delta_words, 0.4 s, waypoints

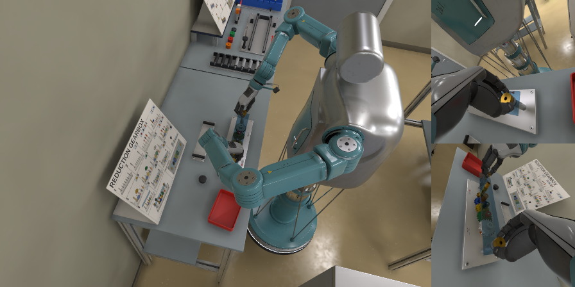R 191 1074 921, 1 100 0, -79 1 -61, 20, tips 13 28 124, 21 64 125, 4 63 125. L 127 1075 650, 0 100 0, -90 1 -43, 19, tips 15 -29 124, 22 -65 126, 4 -61 125. Base. Camera 1180, 4 82 56, 100 -5 0

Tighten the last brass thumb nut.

R left 1 near 1 cw 49 close 15t504511498i500492498m500497499 L near 1 cw 48 close 15t503489497i499510497m500504498 B500500500
